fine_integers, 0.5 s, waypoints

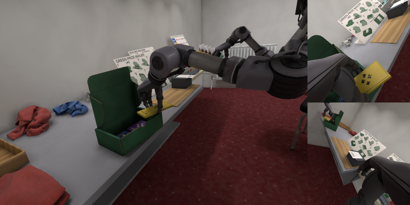R 526 -249 926, 13 13 -98, 69 70 18, 72, tips 15 3 124, 24 90 125, 5 91 125, -11 40 66, -27 38 60. L 515 550 884, 3 2 -100, -96 29 -2, 53, tips 15 -8 124, 23 -76 125, 5 -76 126, -12 -43 56, -28 -40 51. Base. Camera 92 1041 1150, 61 -71 -36, -78 -61 -11
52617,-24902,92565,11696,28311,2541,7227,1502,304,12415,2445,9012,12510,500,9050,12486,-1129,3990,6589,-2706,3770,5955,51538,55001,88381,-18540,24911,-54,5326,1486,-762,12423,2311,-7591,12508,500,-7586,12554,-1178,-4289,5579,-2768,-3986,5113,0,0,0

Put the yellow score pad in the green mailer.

52614,-24905,92566,11695,28310,2527,7208,1508,294,12414,2422,8963,12504,500,8968,12490,-1140,3970,6502,-2711,3770,5800,57075,62354,86662,-21916,21957,154,3901,1586,-2310,12345,2265,-6995,12429,500,-6899,12324,-1169,-4297,5581,-2749,-3996,5115,-3,21,3
